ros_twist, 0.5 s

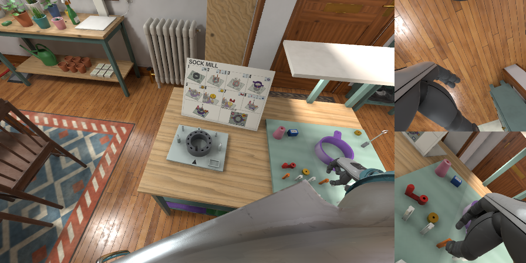R 139 -588 884, 1 0 -100, 87 -49 0, 15, tips 15 25 124, 15 68 125, 7 43 74. L -258 381 718, -95 20 -25, -27 -9 96, 96, tips 15 12 123, 21 -106 124, 4 -106 125. Base. Head -21 54. Camera 96 -26 1504, 55 -21 -81, -36 -93 0

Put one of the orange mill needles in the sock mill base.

right_twist: {linear: {x: -0.007, y: -0.010, z: -0.006}, angular: {x: 0.00, y: 0.01, z: -0.01}}
right_gripper: {position: 0.015}
right_thumb: {thumb_x: 0.000, thumb_y: 0.000, thumb_z: 0.000}
right_index: {index_x: 0.000, index_y: 0.000, index_z: 0.000}
right_middle: {middle_x: 0.000, middle_y: 0.000, middle_z: 0.000}
left_twist: {linear: {x: 0.000, y: 0.000, z: 0.000}, angular: {x: 0.00, y: 0.00, z: 0.00}}
left_gripper: {position: 0.096}
left_thumb: {thumb_x: 0.000, thumb_y: 0.000, thumb_z: 0.000}
left_index: {index_x: 0.000, index_y: 0.000, index_z: 0.000}
left_middle: {middle_x: 0.000, middle_y: 0.000, middle_z: 0.000}
cmd_vel: {linear: {x: 0.000, y: 0.000}, angular: {z: 0.000}}
head: {pan: 0.00, tilt: 0.00}
